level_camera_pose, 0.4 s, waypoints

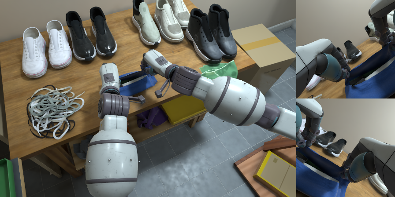R -1 657 606, -30 84 46, -46 -55 70, 0, tips 21 47 154, 30 64 155, 5 60 154. L -145 658 543, -16 83 53, 25 55 -80, 0, tips 21 -53 153, 30 -68 155, 6 -59 154. Base. Camera 1495, 1 83 56, 100 -1 0
R500664402470584546454445570000t500500500i500500500m500500500 L464665386484583553525555420000t500500500i500500500m500500500 B500500500

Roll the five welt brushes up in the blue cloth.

R501666398464576554458435563000t502519493i499487495m501495498 L466665382481576562523565428000t502484494i499512496m500503499
